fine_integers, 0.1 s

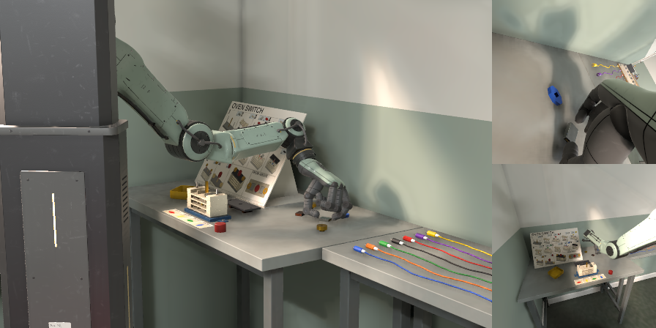R 399 -552 3, -28 10 -95, -45 -89 4, 21, tips 22 29 129, 22 85 131, 8 53 89, -13 49 80. Base. Camera -1643 -488 545, 98 7 -19, 7 -100 0
39935,-55174,273,-29871,7166,4640,2096,2229,2864,12862,2247,8481,13076,785,5260,8944,-1316,4868,7961,0,0,0

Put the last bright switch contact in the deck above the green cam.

39934,-55175,258,-29880,7160,4621,1862,2229,3064,12862,2247,8181,13076,786,5269,8944,-1314,4825,7889,-7,0,1
